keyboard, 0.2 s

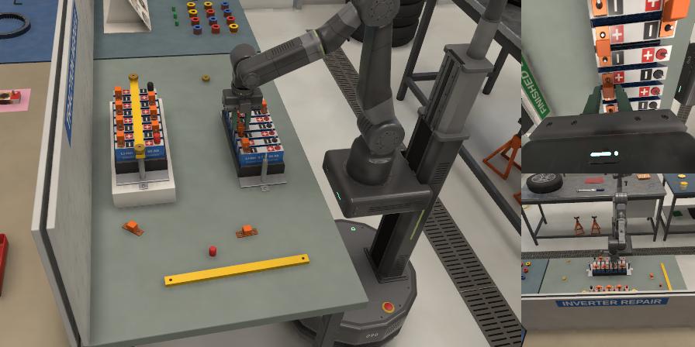R 17 956 1226, 0 100 0, 98 0 21, 27. Base. Camera 1067, 6 68 73, 100 -8 0

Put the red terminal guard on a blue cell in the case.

> a2 r23 s15 q1 z6
